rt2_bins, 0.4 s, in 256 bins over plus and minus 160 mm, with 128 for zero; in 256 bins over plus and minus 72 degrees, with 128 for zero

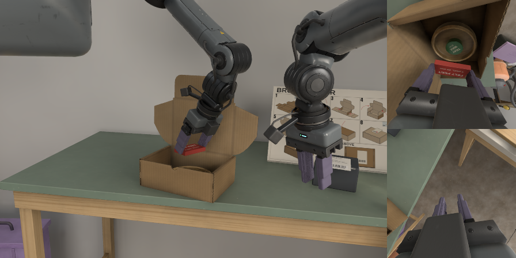R 528 -93 137, 28 1 -96, 4 -100 0, 30. L 443 273 122, -10 49 -87, -98 -20 0, 78. Base. Camera 4 -488 376, 49 84 -23, 87 -50 2

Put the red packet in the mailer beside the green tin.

0 128 128 128 128 128 128 174 128 129 113 128 128 128 47 128 128 128
